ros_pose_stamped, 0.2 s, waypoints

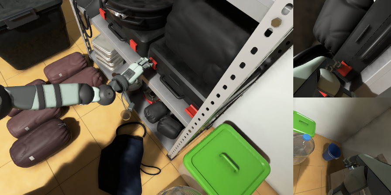R 452 12 236, 0 0 -100, 100 0 0, 81, tips 13 -10 103, 18 89 104, 3 90 105, -11 90 102. L 484 786 39, 38 56 -74, -41 -61 -68, 81, tips 13 10 103, 17 -86 105, 3 -90 105, -11 -90 102. Camera 517 351 650, -2 47 -88, 99 12 4
right_pose: {position: {x: 0.4525, y: 0.0116, z: 0.2361}, orientation: {x: 0.707, y: 0.707, z: -0.001, w: 0.000}}
right_gripper: {position: 0.0806}
right_thumb: {thumb_x: 0.0125, thumb_y: -0.0103, thumb_z: 0.1033}
right_index: {index_x: 0.0178, index_y: 0.0890, index_z: 0.1043}
right_middle: {middle_x: 0.0033, middle_y: 0.0896, middle_z: 0.1053}
right_ring: {ring_x: -0.0106, ring_y: 0.0899, ring_z: 0.1022}
left_pose: {position: {x: 0.4840, y: 0.7855, z: 0.0392}, orientation: {x: -0.892, y: 0.269, z: -0.108, w: 0.347}}
left_gripper: {position: 0.0806}
left_thumb: {thumb_x: 0.0126, thumb_y: 0.0103, thumb_z: 0.1033}
left_index: {index_x: 0.0168, index_y: -0.0859, index_z: 0.1053}
left_middle: {middle_x: 0.0032, middle_y: -0.0902, middle_z: 0.1048}
left_ring: {ring_x: -0.0106, ring_y: -0.0901, ring_z: 0.1021}

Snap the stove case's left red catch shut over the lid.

right_pose: {position: {x: 0.4528, y: 0.0117, z: 0.2359}, orientation: {x: 0.707, y: 0.707, z: -0.001, w: 0.000}}
left_pose: {position: {x: 0.4804, y: 0.7815, z: 0.0368}, orientation: {x: -0.890, y: 0.279, z: -0.111, w: 0.343}}
left_index: {index_x: 0.0188, index_y: -0.0924, index_z: 0.1032}
